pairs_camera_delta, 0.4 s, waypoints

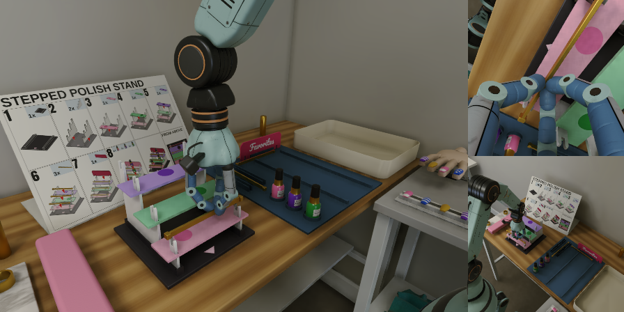R -34 91 532, 3 94 34, -68 -23 69, 1, tips 0 -9 146, 6 5 144, -6 6 144. Base. Camera 393, 1 -92 -40

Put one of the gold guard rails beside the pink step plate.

position x=+0 y=+6 z=+6 rotation rx=-0.3 ry=+0.4 rz=-0.3 grip=-1 thumb thumb_x=+0 thumb_y=+12 thumb_z=-7 index index_x=-13 index_y=-9 index_z=-9 middle middle_x=+12 middle_y=-9 middle_z=-9 | base forward=+0 left=+0 turn_left=+0.0
